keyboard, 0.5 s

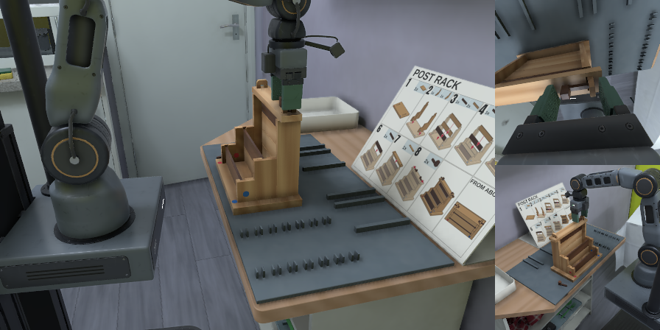R 74 213 783, 0 100 0, 21 0 -98, 66. Base. Camera 457, -1 42 91, 100 2 0

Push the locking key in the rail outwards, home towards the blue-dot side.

> d2 f1 s3 x40
